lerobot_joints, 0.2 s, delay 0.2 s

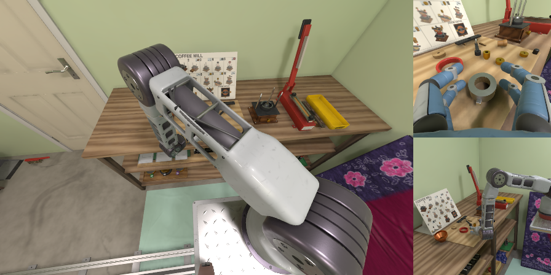R joints -42 70 106 90 -72 85, 710 140 48, 64 -70 -31, -74 -68 1, 68, tips 19 -42 147, 18 42 147, -18 42 147, -18 -42 147. Torso joints 550. Base. Head -6 54. Camera 195 183 672, 58 -6 -81, -10 -99 0
{"j1.pos": -41.6, "j2.pos": 69.9, "j3.pos": 106.3, "j4.pos": 90.4, "j5.pos": -72.0, "j6.pos": 85.3, "grip.pos": 54, "thumb_x.pos": 18.6, "thumb_y.pos": -42.0, "thumb_z.pos": 147.0, "index_x.pos": 18.4, "index_y.pos": 41.7, "index_z.pos": 146.5, "middle_x.pos": -18.4, "middle_y.pos": 41.6, "middle_z.pos": 146.5, "ring_x.pos": -18.4, "ring_y.pos": -41.5, "ring_z.pos": 146.6, "t1.pos": 550.2, "forward.pos": 0.0, "left.pos": 0.0, "turn_left.pos": 0.0, "pan.pos": -5.8, "tilt.pos": 54.4}

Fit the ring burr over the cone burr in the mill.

{"j1.pos": -41.6, "j2.pos": 69.9, "j3.pos": 106.4, "j4.pos": 90.4, "j5.pos": -71.9, "j6.pos": 85.3, "grip.pos": 36, "thumb_x.pos": 18.6, "thumb_y.pos": -32.5, "thumb_z.pos": 146.0, "index_x.pos": 18.4, "index_y.pos": 30.5, "index_z.pos": 145.5, "middle_x.pos": -18.4, "middle_y.pos": 30.4, "middle_z.pos": 145.6, "ring_x.pos": -18.4, "ring_y.pos": -30.3, "ring_z.pos": 145.6, "t1.pos": 550.2, "forward.pos": 0.0, "left.pos": 0.0, "turn_left.pos": 0.0, "pan.pos": -5.8, "tilt.pos": 54.3}
